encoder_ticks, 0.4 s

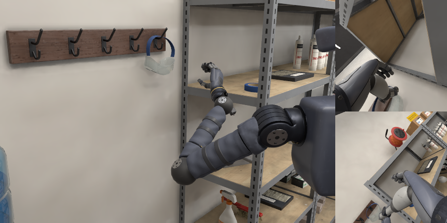R joints 103 49 -25 134 -112 77 -40, 336 -98 742, 30 95 9, 93 -31 18, 96, tips 15 -12 123, 21 106 124, 4 106 125, -13 107 122, -28 104 102. L joints 22 50 -7 132 -29 -46 20, 553 358 506, 81 58 7, -31 53 -79, 37, tips 15 -21 124, 21 -73 125, 4 -73 125, -13 -74 122, -28 -76 109. Torso joints 875. Camera -882 602 730, 96 -6 -26, -6 -100 1
3219,2601,1760,3569,769,2926,1595,96,15,-12,123,21,106,124,4,106,125,-13,107,122,-28,104,102,2300,2616,1968,3550,1722,1527,2279,37,15,-21,124,21,-73,125,4,-73,125,-13,-74,122,-28,-76,109,875

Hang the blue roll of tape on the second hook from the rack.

3218,2601,1760,3569,769,2926,1594,96,15,-12,123,21,106,124,4,106,125,-13,107,122,-28,104,102,2405,2771,1899,3562,2043,1520,2226,37,16,-20,124,21,-73,125,4,-73,125,-13,-74,122,-28,-76,109,875
